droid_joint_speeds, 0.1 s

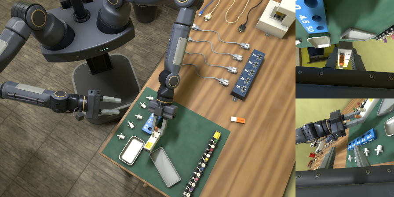R joints 45 82 66 104 -43 14 -6, 523 33 149, 30 92 -27, 52 -39 -76, 44. L joints 32 58 33 91 59 -2 39, 658 164 86, 66 -44 -61, 68 69 25, 29. Torso joints 539. Camera 935 40 1084, -39 12 -91, 33 95 -2

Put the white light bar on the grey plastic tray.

[0.00, 0.00, 0.00, 0.00, 0.00, 0.00, 0.00, 0.60, -0.13, 0.20, 0.26, -0.14, 0.15, -0.77, 0.41, 1.00, 0.000]
